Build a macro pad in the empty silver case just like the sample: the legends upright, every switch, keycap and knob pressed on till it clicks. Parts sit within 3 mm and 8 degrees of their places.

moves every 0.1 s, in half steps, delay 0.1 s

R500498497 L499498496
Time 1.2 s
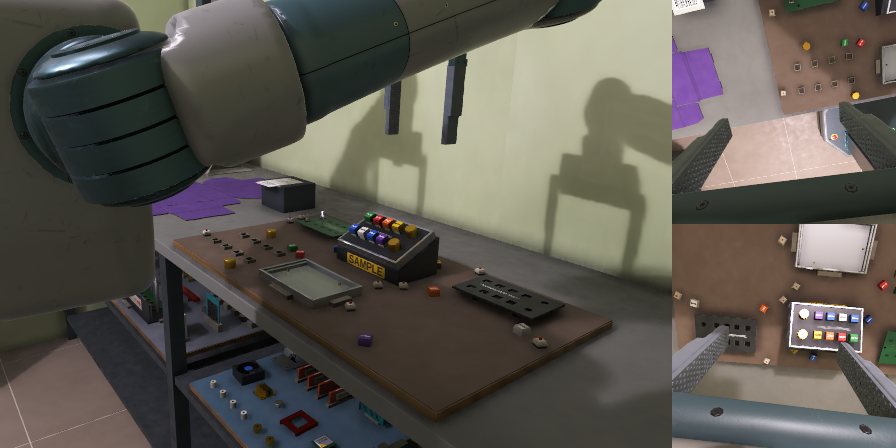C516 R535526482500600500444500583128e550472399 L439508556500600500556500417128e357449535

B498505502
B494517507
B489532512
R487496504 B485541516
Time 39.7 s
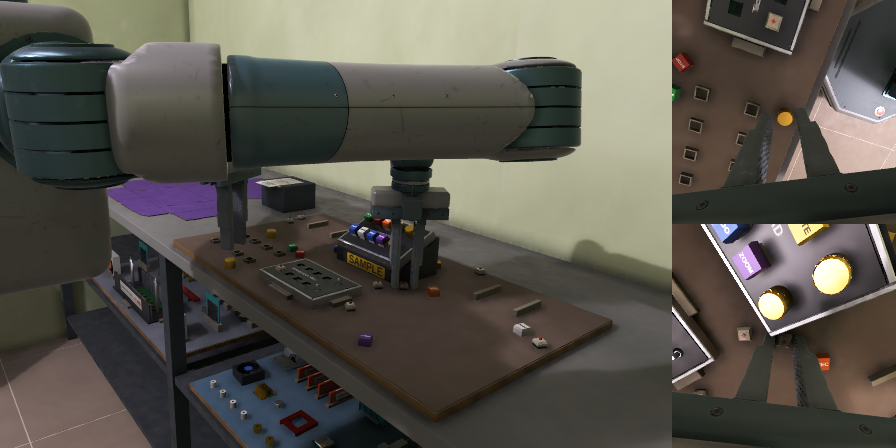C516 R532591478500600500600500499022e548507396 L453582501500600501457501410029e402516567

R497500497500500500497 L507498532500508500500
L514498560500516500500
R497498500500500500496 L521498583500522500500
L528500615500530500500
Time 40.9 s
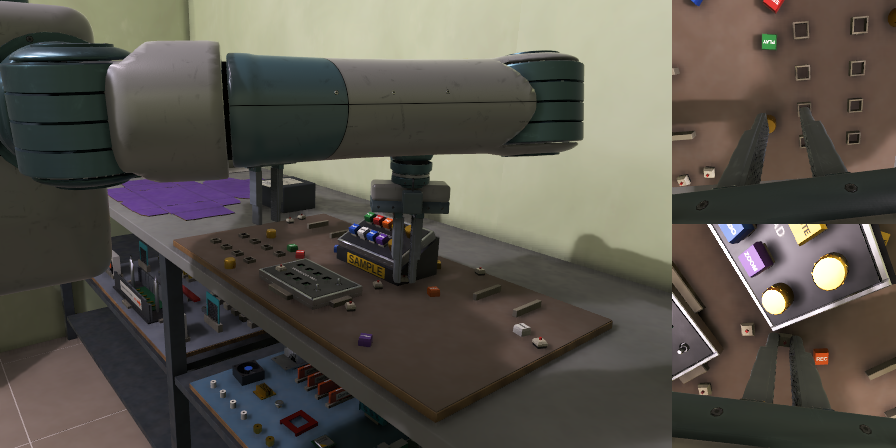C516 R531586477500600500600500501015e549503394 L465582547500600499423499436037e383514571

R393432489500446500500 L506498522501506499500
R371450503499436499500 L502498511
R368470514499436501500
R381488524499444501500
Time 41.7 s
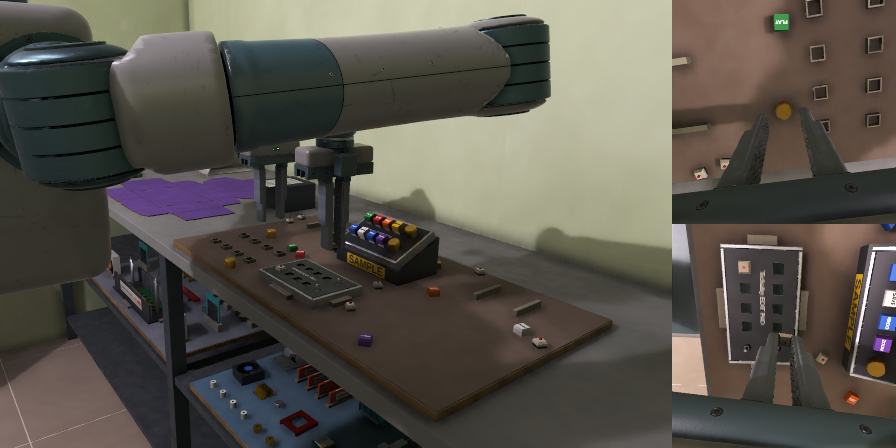C516 R498575481500600499583500555015e542497411 L466582552500600500421500439037e383514571

R481502512501490501500
R491500505
hold
hold
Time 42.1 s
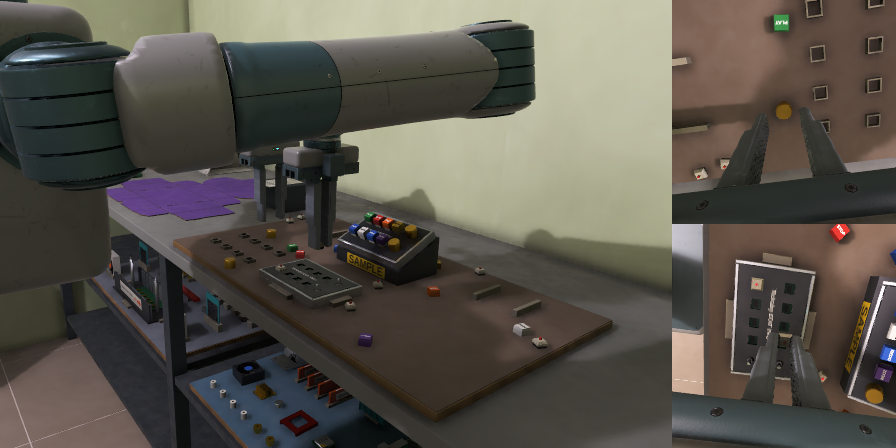C516 R494575483500600500580500560015e541497413 L466582552500600500421500439037e383514571

hold
hold
hold
L502498496
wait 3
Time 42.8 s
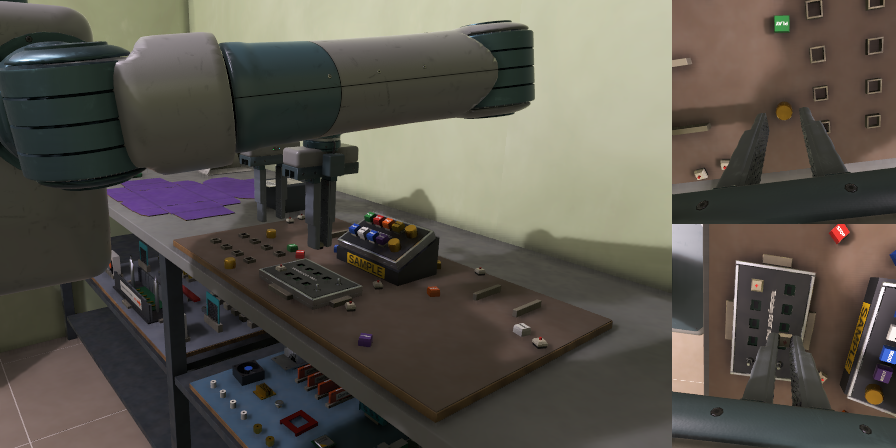C516 R494575483500600500580500560015e541497413 L466582551500600500421500439037e383514571

hold
R500512497501498499500
R499526496
R499542496 L500502497501500501500
R499546496 L500506497
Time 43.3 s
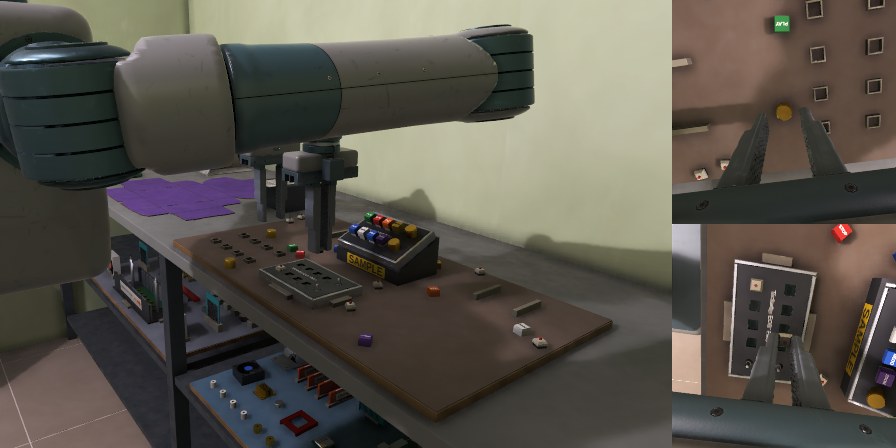C516 R494579483500600500579500561015e542500413 L466583551500600500421500439037e383514571

R500544497 L499510499
R499536499 L499510499
R499526499 L497512497
R499520499 L497514497
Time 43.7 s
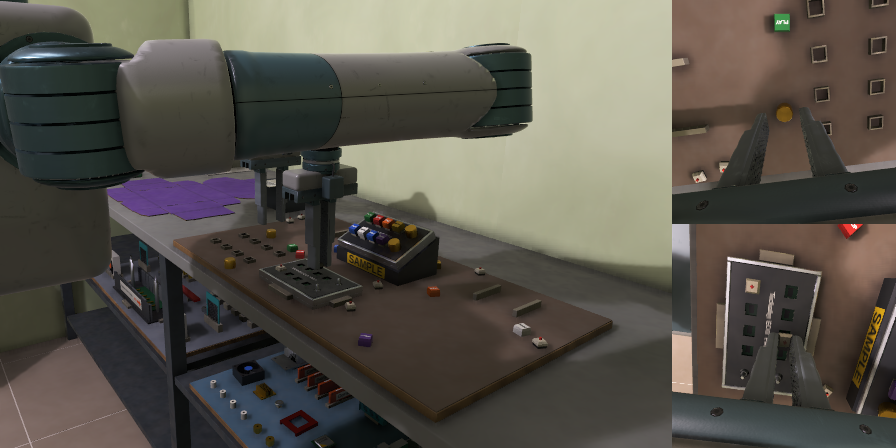C516 R494586483500600500579500561015e542504414 L466585552500600500421500439037e383515571

R500516497 L497516497
R500514497 L500518497
R500516497 L500518497
R499518499e498508504 L500516497
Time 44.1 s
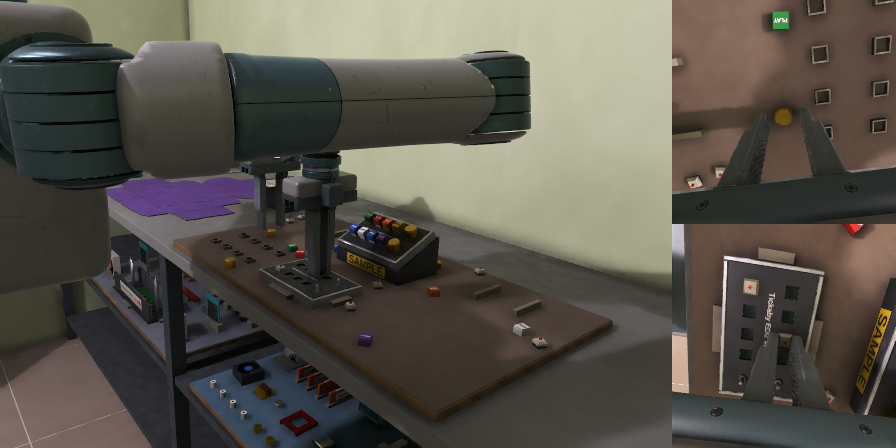C516 R494588483500600500579500561015e542506414 L466588551500600500421500439037e383516571

R499520499 L501514499
R499522499 L501514499
R499516499 L501512499
R499510499 L500510500500502500492
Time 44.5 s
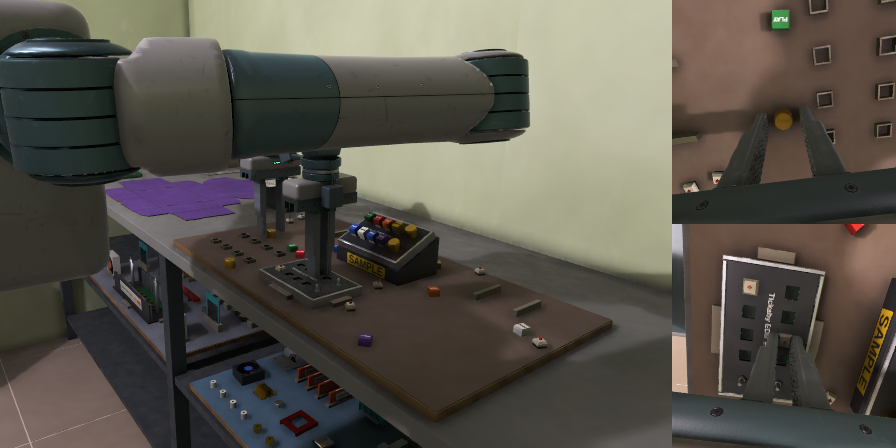C516 R495589483500600500579500561015e542505414 L466591551500600500421500439037e384517571

R499504499 L500506500
R499500499
R499498499 L500500497
hold
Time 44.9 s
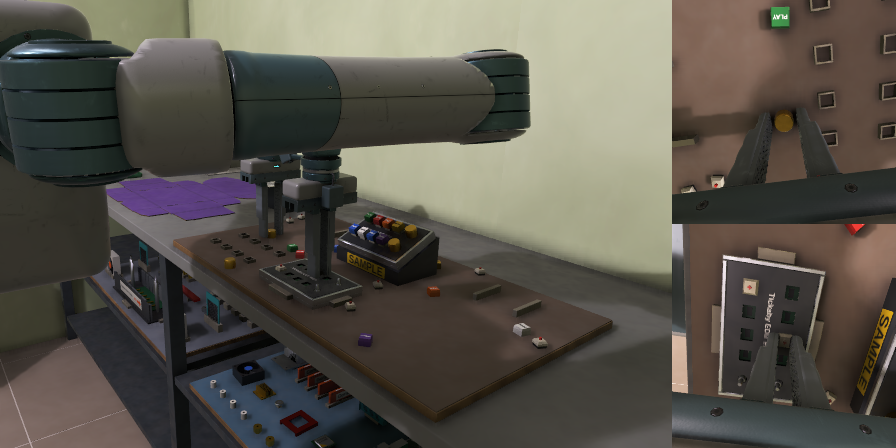C516 R495589483500600500579500561015e542505414 L466592552500600500420500440029e383518571

hold
R499498499500500500510 L500496497500500500495
R499498499500500500508
hold
hold
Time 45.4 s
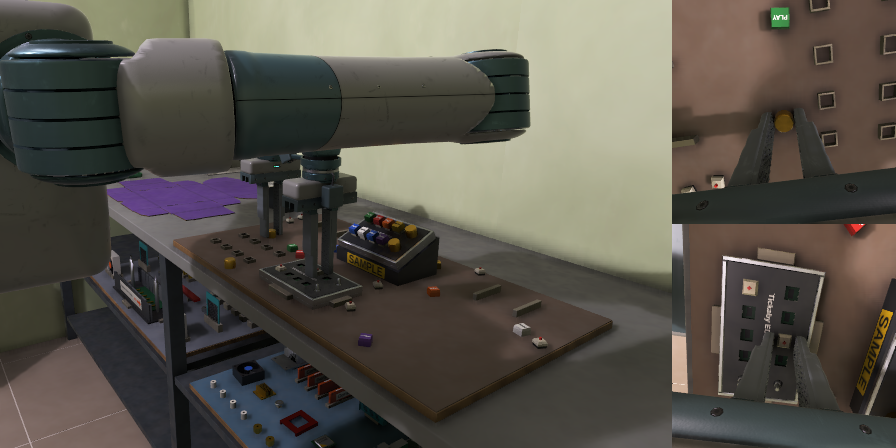C516 R494589483500600500579500561023e542505415 L466592552500600500420500440024e383518571

R499496496 L499498499500500500497
R500484497
R502468496500500500509 L499498499500500500495
R509446492 L500498497500500500496
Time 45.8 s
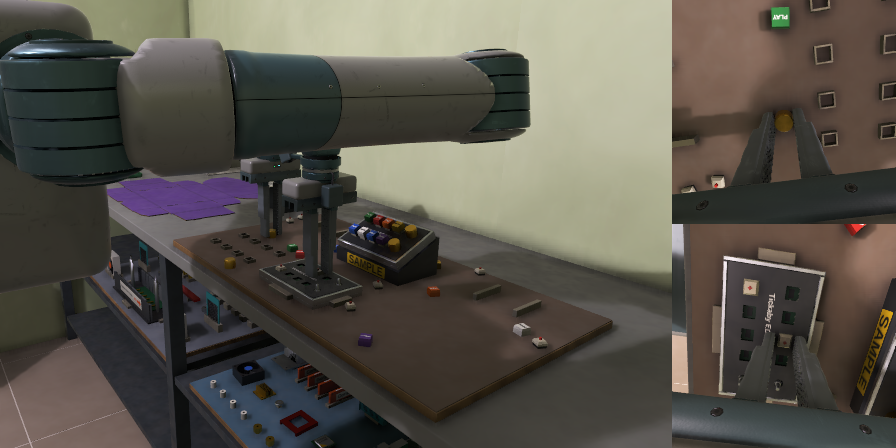C516 R494587483500600500579500561023e542504414 L466592552500600500420500440021e383518571

R523428484500502500500 L500496497501500499490
R555420477500506500500 L500484497501500499490
R588420478500512500500 L500466494500500500490
R615432485500516500500 L505442482
